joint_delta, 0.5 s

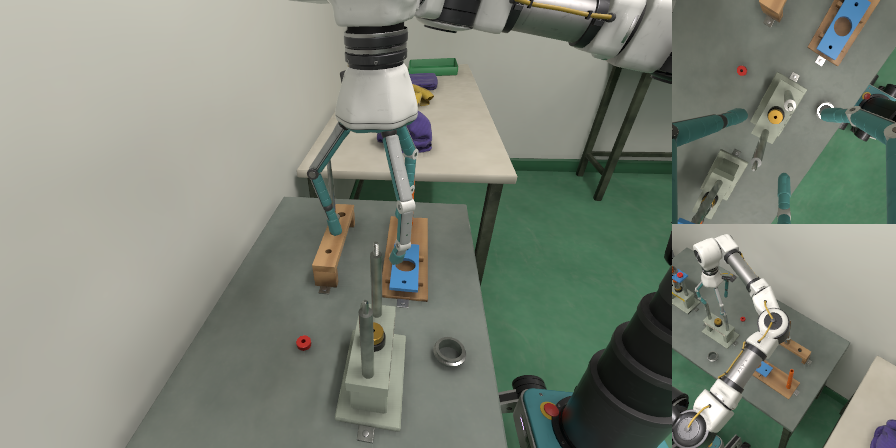R joints 106 9 -87 76 -79 97 71, 515 109 287, 0 0 -100, -100 5 0, 94, tips 0 -53 199, 46 27 199, -46 27 199. Torso joints 330. Base. Camera 489 481 560, 17 -80 -57, -98 -16 -7

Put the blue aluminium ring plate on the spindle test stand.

R468693496702481486506501t500500500i500500500m500500500 B500500500
